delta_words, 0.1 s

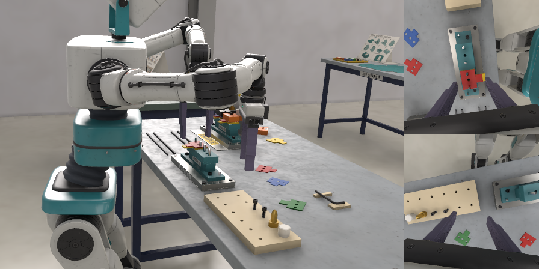R 144 422 1227, -1 100 -1, -5 1 100, 83. L 0 423 1469, 0 100 -1, -92 0 -39, 75. Base. Camera 546, 1 28 96, 100 -5 0

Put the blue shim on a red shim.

R right 35 down 12 away 45 cw 12 L left 9 up 20 away 45 tipaway 1 B500500500
